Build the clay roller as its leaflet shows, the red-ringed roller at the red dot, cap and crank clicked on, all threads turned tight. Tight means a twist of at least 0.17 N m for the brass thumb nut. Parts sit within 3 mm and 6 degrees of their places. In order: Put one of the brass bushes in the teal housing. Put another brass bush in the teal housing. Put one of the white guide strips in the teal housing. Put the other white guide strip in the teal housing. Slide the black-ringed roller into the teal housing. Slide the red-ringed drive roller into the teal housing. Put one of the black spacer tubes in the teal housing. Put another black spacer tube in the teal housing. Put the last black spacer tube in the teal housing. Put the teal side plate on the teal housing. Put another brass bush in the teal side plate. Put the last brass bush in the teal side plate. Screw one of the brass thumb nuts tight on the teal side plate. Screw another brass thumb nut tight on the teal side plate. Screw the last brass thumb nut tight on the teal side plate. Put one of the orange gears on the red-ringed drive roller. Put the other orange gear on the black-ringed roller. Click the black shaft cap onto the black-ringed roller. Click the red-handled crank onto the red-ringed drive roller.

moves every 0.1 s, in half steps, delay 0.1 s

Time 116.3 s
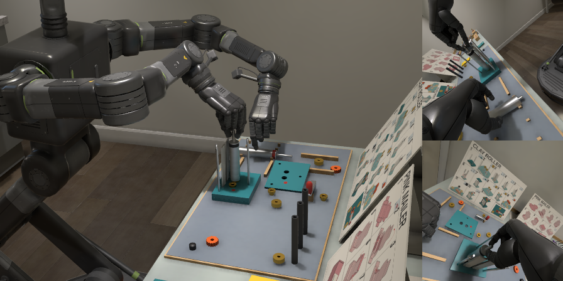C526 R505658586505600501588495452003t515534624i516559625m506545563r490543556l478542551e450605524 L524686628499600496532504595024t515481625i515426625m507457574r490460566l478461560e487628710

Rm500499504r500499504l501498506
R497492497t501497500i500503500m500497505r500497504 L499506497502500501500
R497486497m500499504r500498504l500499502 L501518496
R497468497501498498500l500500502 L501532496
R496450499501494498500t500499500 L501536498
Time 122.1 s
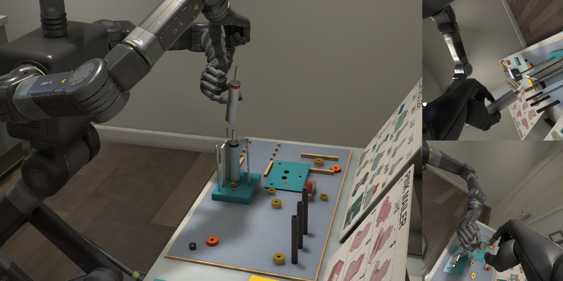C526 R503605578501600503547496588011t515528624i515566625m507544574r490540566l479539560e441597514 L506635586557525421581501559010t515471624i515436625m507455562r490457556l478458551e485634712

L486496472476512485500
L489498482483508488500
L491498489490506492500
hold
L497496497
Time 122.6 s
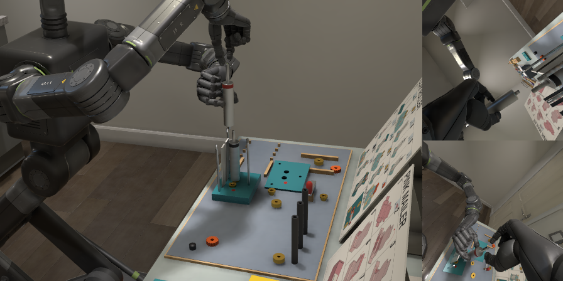C526 R503605578501600503547496588011t515528624i515566625m507544574r490540566l479539560e441597514 L503634579550501413587501550010t515471624i515436625m507455562r490457556l478458551e483648706

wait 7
R497498501
hold
hold
hold
R497504501
R499510502498502499500
R499518502
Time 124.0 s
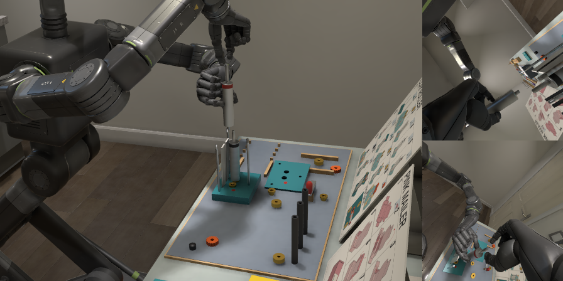C526 R503605578501600503547496588011t515528624i515566625m507544574r490540566l479539560e441597514 L503633579549501413587501549010t515471624i515436625m507455562r490457556l478458551e483649705

R500520500
R500522500499500502500
R498518499t500502500i500497500
R497512501t500504500i500495500
Ri500495500 L497498501498500499500
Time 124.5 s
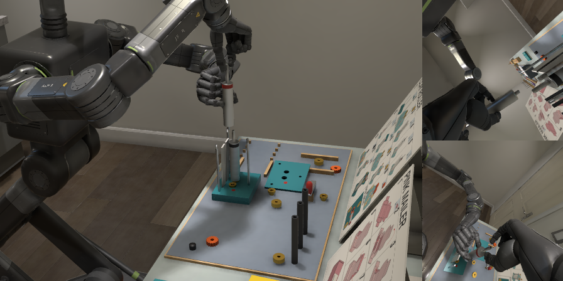C526 R504610578501600502548498588011t515529624i515565625m507544574r490540566l479539560e441600513 L503633579549501413587501549010t515471624i515436625m507455562r490457556l478458551e483649705

R498500499t500503500i501495500
Rt500503500i501495500
Rt500503500i501495500 L496496499
Rt499503500i500495500
Rt499503500i500495500
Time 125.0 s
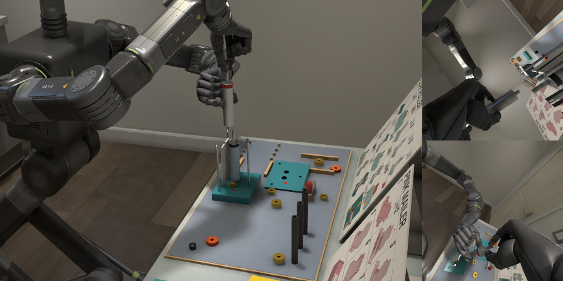C526 R504611578501600502548498588002t516534624i516557626m507544574r490540566l479539560e441600513 L503633579549500413587501549010t515471624i515436625m507455562r490457556l478458551e483649705

Rt499503500i500494499
R496498501t500501500i500497499
Rt501506498i501493497m500500498r500501499l500500499
Rt502510496i502490496m500500497r500500497l500500497
Rl501500497
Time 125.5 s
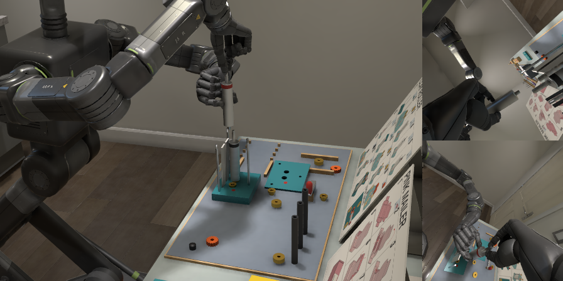C526 R504611578501600502548498588000t515535625i516554626m507544574r490540566l479539560e441600513 L502633579549500413587501549010t515471624i515436625m507455562r490457556l478458551e483649705

Rt501510497i502490497m500500497r500500497
Rt501510497i502489496m500500497r500500497l501501497 Lt501491498i501509498
Rm500500497 Lt501500500i500501500
Rt501511497m500500497r500500497 L498496499t500501500i500499500
Rm500500497r500500497l500500498 Lt500502500i500499500
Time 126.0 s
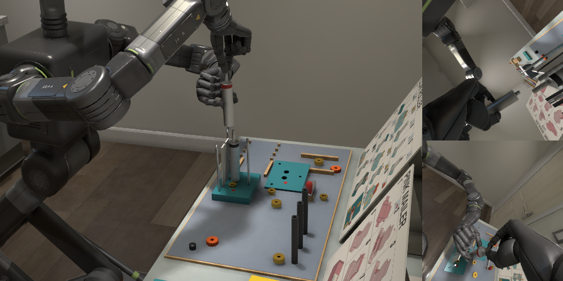C526 R504611578501600502548498588000t515536624i517553626m507544569r491540561l480540555e441600513 L502633579549500413587501549011t515472624i515435626m507455562r490457556l478458551e483649705

R498502499m500500497l500500498 L495496502502500501500i500498500
R498510499 L490498509504498501500t500502500i500498500
R497526501m500500497r499501498l500501498 L486500523508494503500t500508500i500492500m500501504r500502504l500502503
R497544501 L479498535511490504500t500507500m500502507l500501503
R497564503e494530485 L479498541514484507500m499501508r500502507l501502506
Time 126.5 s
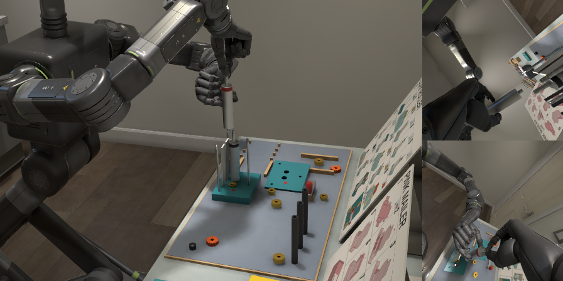C526 R504614578501600502548498588000t515536624i517553626m507544565r491540558l479540552e441602512 L502633581551502414586500551017t515475625i515431626m507455563r490457556l478458551e483647708

R497578501t502511496m500501499r500502499l500501499 L485496543519480513500m499501507r500500504l501501503e496384554
R497584501498500499500 L496496541520476515500m500500505r500500504e495380545
R497578501 L505496535521476518500m500500502r500500502l500500502e493418532
R499570502 L508498530521476518500m500500502r500500502
R499566504 L513498530521474520500m500500501r500500502
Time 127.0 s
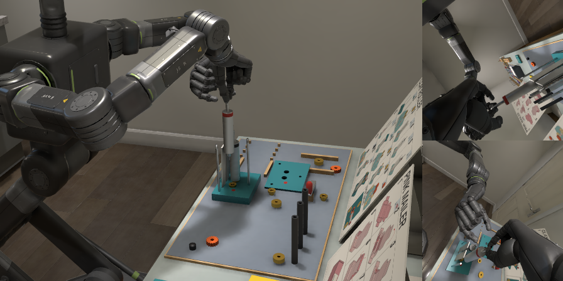C526 R504631579501600501548498588000t515536624i517553626m507545563r490542556l478542551e439610509 L500634591563519424577500564024t515481624i515426626m506457573r490459563l478460556e481624719

R501566504 L516498533522472522500l500500502
R499564504 L517498536521470524500r500501501
R497552501 L515498535521470524500r500501501
R497534501 L515498535521470526500l501501501
R497520501 L515498535520470528500
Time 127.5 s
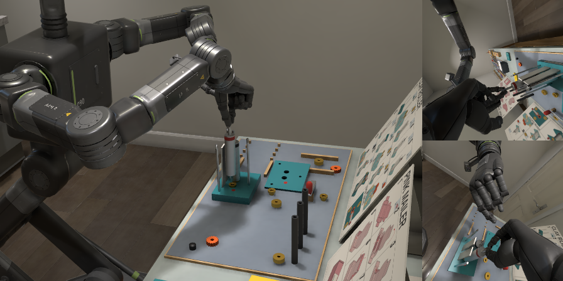C526 R504647580501600501548498588000t515536624i517553626m507545563r490542556l478542551e439619507 L504635600572543445561500579024t515481624i515426626m506457574r490460566l478460559e480621721

R498508499 L517498536518470527500
R498502499 L517498536515470529500
L518498534515470529500
L518498534513472530500
L518498534513472530500
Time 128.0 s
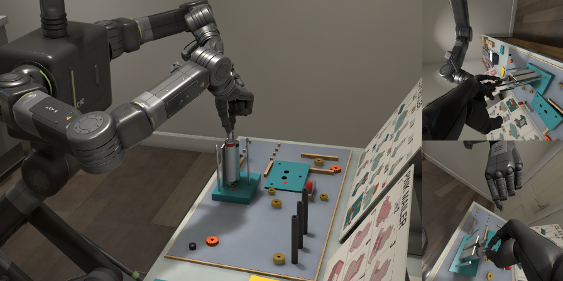C526 R504650580501600501548498588000t515536624i517553626m507545563r490542556l478542551e438621507 L509636609569565469540501592024t515481624i515426626m506457574r490460566l479461560e480617721

L520500534510470531500
L520500534508470530500
L521500537508470530500
L521498537506470532500
L521498537504470531500e497488501
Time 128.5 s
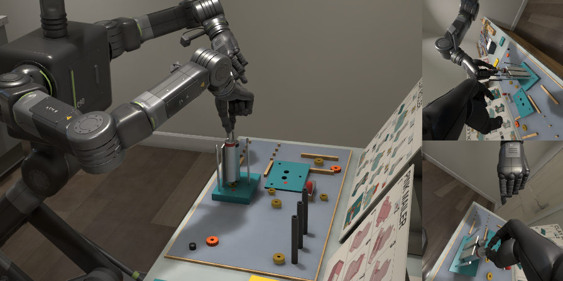C526 R504650580501600501548498588000t515536624i517553626m507545563r490542556l478542551e438621507 L513637618555583490517500599024t515481624i515426626m506457574r490460566l479461560e480614720

Re500494500 L521500537502470532500e494490504
L523502538502470532500e493490508
L523500538500470532500e493494508
L520502539500472532500e496502505
L522502539497472533500e495508507
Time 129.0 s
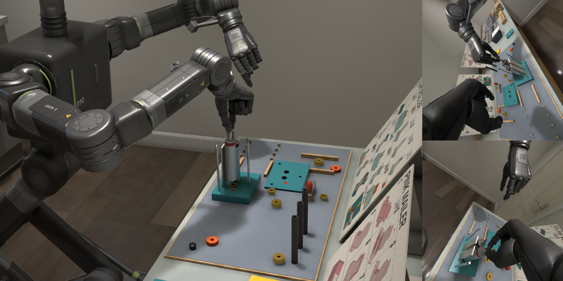C526 R504650580501600501548498588000t516536624i517553626m507545563r490542556l478542551e438620507 L518638628532595502493501600024t515481624i515426626m506457574r490460566l479461560e479612722

L523502538495472532500e492504512
L523500538494470530500e492502510
L519500536493474527500e492506510
L514500528495480521500e492504510
Rt503511496 L508500520495486515500e493502508
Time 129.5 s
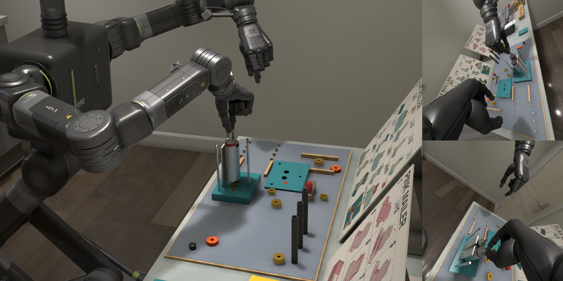C526 R504650580501600501548498588000t515536624i517553626m507545563r490542556l478542551e438620507 L522639637507600502470500595024t515481624i515426626m506457574r490460566l479461560e477613724

L504500508
L499498502499496502500
hold
hold
hold
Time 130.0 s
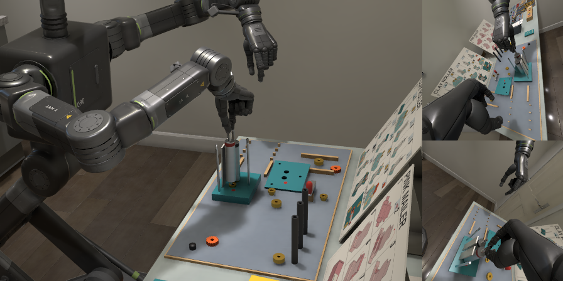C526 R504650580501600501548498588000t517536624i517553626m507545563r490542556l478542551e438620507 L524639640500600500464500593024t515481624i515426626m506457574r490460566l479461560e476613725

hold
hold
hold
hold
R497498501
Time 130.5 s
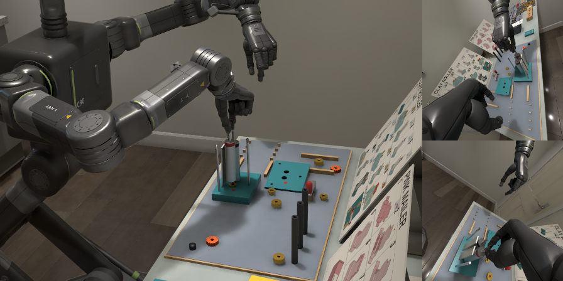C526 R504650580501600501548498588000t517536624i517553626m507545563r490542556l478542551e438620507 L523639640500600500464500593024t515481624i515426626m506457574r490460566l479461560e476613725

R499498504
R501498504
R501498504
R501498504
R500500506
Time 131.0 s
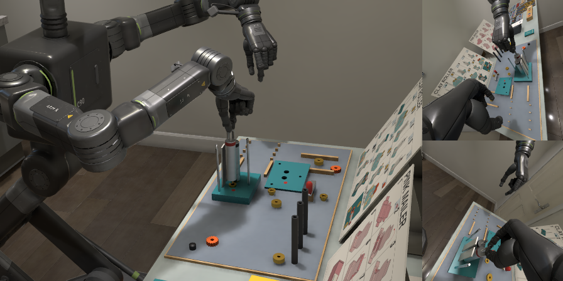C526 R505650581501600501548498588000t517536624i517553626m507545563r490542556l478542551e439620507 L524639640500600500464500593024t515481624i515426626m506457574r490460566l479461560e476613725

R501502504
R499506502
R498504499
R496502499
R496500499t501511497
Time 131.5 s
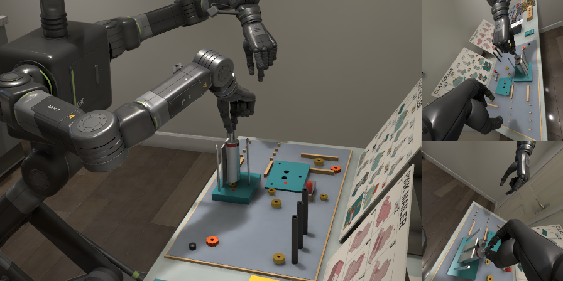C526 R505652582501600501548499588000t517536624i517553626m507545563r490542556l478542551e439621508 L524639640500600500464500593024t515481624i515426626m506457574r490460566l479461560e476613725

hold
hold
hold
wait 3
R498494499
hold
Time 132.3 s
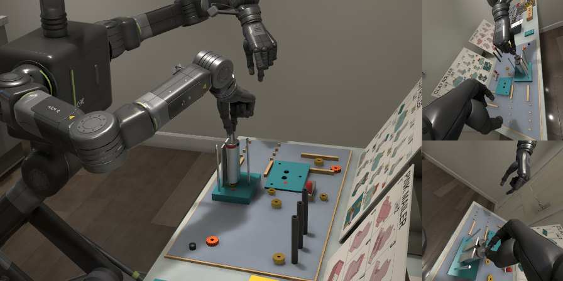C526 R505652582501600501548498588000t517536624i517553626m507545563r490542556l478542551e439621508 L523639640500600500464500593024t515481624i515426626m506457574r490460566l479461560e476613725

hold
R496496499
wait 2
R497498497
R496498494503500499500
R494500492505500498500
R495500490507500498500
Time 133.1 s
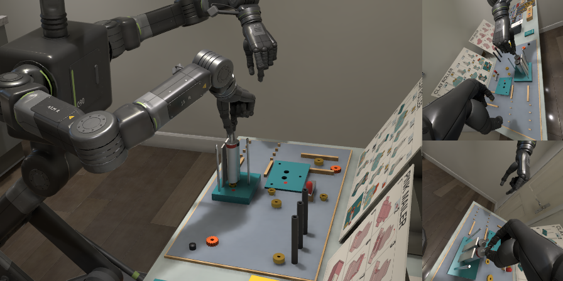C526 R505652581501600502548498588000t517536624i517553626m507545563r490542556l478542551e439621508 L524639640500600500464500593024t515481624i515426626m506457574r490460566l479461560e476613725

R495502490
R494504492504500499500
R496506494
R497506497
R498504499
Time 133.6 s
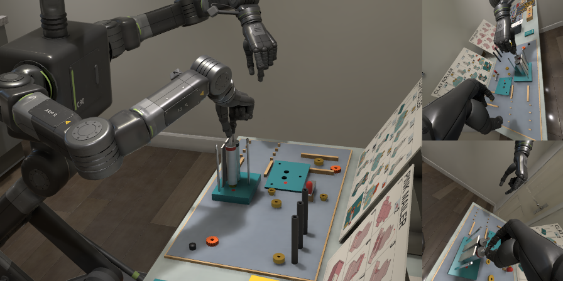C526 R505654580502600506548494588000t517536624i517553626m507545563r490542556l478542551e437624506 L523639640500600500464500593024t515481624i515426626m506457574r490460566l479461560e476613725

hold
hold
R496498499
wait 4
R496500499
Rt500511496i501490496
hold
hold
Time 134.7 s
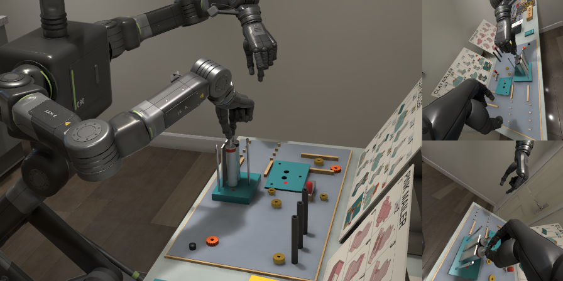C526 R504654580502600506548494588000t516536624i517554626m507545563r490542556l478542551e437624505 L523639640500600500464500593024t515481624i515426626m506457574r490460566l479461560e476613725

R499500497t501505498i501494498
Rt501500500i501500500
R498500499t501499500i501501500
Rt500498500i500501500
Rt500498500i500502500
Rt500497500i499503500
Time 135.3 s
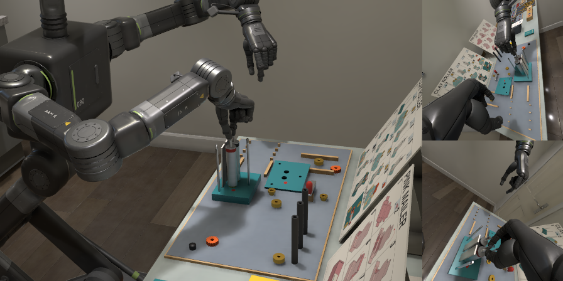C526 R505655580502600506548494588001t516535624i517555626m507545563r490542556l478542551e437624506 L523639640500600500464500593024t515481624i515426626m506457574r490460566l479461560e476613725

Rt500495501i499508500m500498503r500500503l500500502
Rm500499504r500499504l500499503
Rt499499501i499505500m500499507r500497504l501498506
Rt499500500r500499505
R497494497t499497500i499504500l500500503
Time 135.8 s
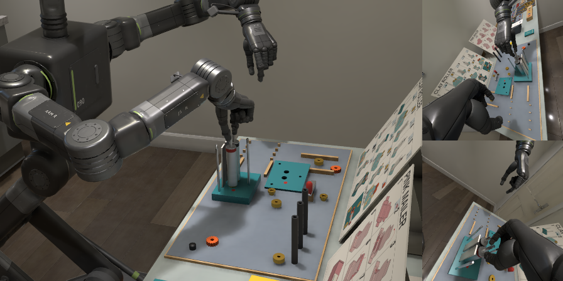C526 R505655580502600506548494588009t516529625i516563626m507544567r490541560l478540554e437625506 L523639640500600500464500593024t515481624i515426626m506457574r490460566l479461560e476613725

R497488497m500500502r500500504l500500502
R499474496m499500502l500500502
R505456491500502500500m499500502l500499502
R517454476500504500500m500500502r500500501
R535470455500508500500m500500502
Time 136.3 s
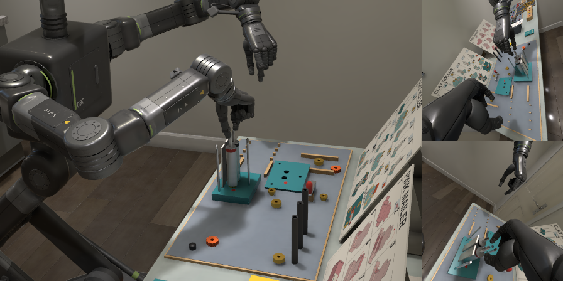C526 R505651579502600506548494588013t515527625i515567626m506543572r490540565l479540559e437623506 L523639640500600500464500593024t515481624i515426626m506457574r490460566l479461560e476613725

R548498434500510500500e500494500
R562514420500512500500r500500501
R564524414498514499500
R565528417498514499500
R566528415498514499500
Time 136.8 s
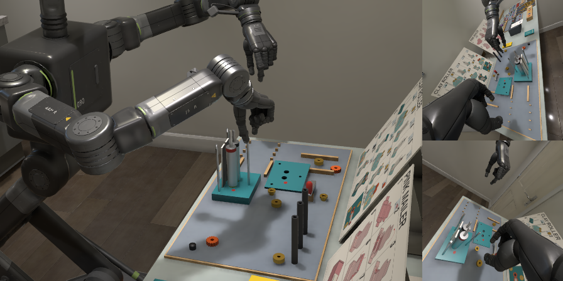C526 R517650565502600506555494583014t515527625i515567626m506543574r490540566l478539559e438622507 L524639640500600500464500593024t515481624i515426626m506457574r490460566l479461560e476613725

R566526415498512499500
R566528413498514499500
R566526413498514499500
R562526418498514499500
R557524427498512499500
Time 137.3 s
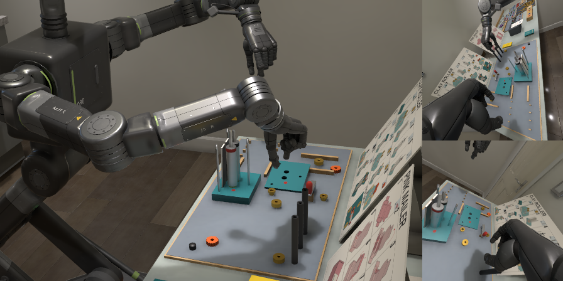C526 R533657545502600504564495577014t515527625i515567626m506543574r490540566l478539559e444623513 L523639640500600500464500593024t515481624i515426626m506457574r490460566l479461560e476613725

R546522442498510499500
R529518459
R514510477
R503504491
hold
